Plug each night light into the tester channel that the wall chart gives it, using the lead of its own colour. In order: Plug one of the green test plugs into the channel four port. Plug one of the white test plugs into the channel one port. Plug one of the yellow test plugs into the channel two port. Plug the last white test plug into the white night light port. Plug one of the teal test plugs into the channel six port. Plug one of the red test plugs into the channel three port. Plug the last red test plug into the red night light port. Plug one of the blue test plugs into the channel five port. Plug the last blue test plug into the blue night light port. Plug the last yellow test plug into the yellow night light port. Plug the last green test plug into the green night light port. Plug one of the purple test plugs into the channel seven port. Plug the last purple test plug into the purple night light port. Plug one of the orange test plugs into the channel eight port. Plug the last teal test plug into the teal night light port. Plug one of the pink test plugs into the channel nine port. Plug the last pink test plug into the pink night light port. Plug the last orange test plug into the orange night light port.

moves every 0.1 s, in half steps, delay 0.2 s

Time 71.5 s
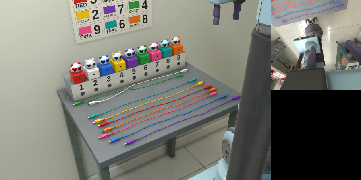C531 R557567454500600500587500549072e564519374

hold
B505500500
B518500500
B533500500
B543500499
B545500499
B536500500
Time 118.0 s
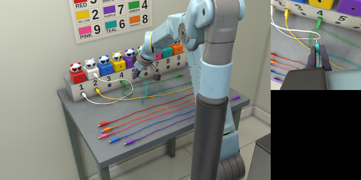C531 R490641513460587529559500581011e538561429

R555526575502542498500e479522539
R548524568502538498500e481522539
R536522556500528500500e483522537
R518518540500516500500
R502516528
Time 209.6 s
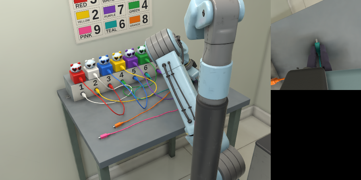C531 R559663535545587518537500407011e516584456

R487472508500468500500
R483472508500458500500
R480472513500450500500
R476470515500446500500
R474468518502446500500
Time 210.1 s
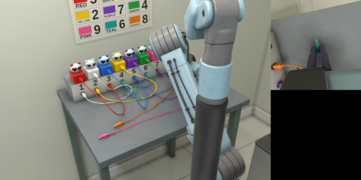C531 R557655537540587527557500418011e520578451

R470462520502446500500
R467458521500446500500
R465456523500448500500
R465456523500446500500
R467458523502446502500
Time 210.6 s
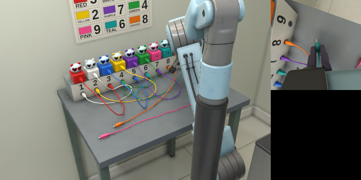C531 R549646542522587544590499455011e532570445

R469460522502446502500
R470462520500444500500
R474466518500446500500
R480472513500448502500
R482478513500450502500
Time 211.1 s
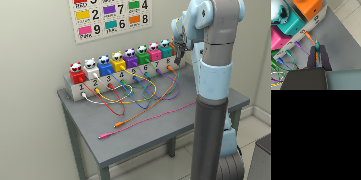C531 R540635547498587550600499505011e544568444

R486484514500456500500
R488492514500466500500
R488504516500480500500
R488510518500492500500
R491508511500498500500
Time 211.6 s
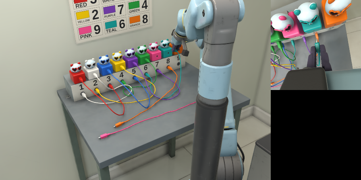C531 R535629551478587544589500545011e553570449

hold
hold
hold
R500510500
R500518500
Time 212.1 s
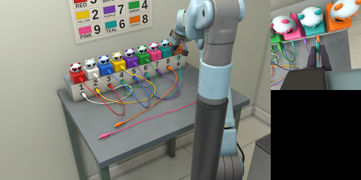C531 R533630553476587544587500549011e553572452

R498524502
R497524505
R495522507
R495516509
R493510511
